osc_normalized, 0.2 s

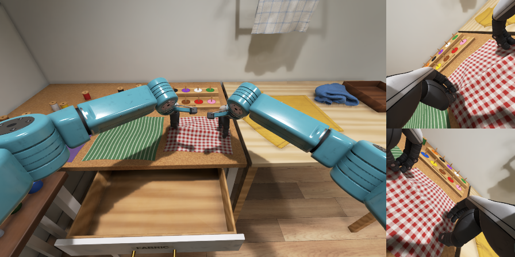R 695 -115 836, 0 0 -100, 100 2 0, 40, tips 15 19 125, 22 74 125, 4 74 125. L 706 70 844, 0 0 -100, -100 -2 0, 0, tips 18 -47 120, 22 -62 125, 4 -56 124. Base. Head 0 40. Camera 201 0 1260, 76 0 -64, 0 -100 0

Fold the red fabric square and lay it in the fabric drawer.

[0.000, -0.004, -0.037, 0.000, 0.000, 0.000, 0.16, 0.000, 0.000, 0.000, 0.000, 0.000, 0.000, 0.000, 0.000, 0.000, -0.006, 0.000, -0.048, 0.000, 0.000, 0.000, 1.00, 0.000, 0.000, 0.000, 0.000, 0.000, 0.000, 0.000, 0.000, 0.000, 0.000, 0.000, 0.000, 0.000, 0.000]
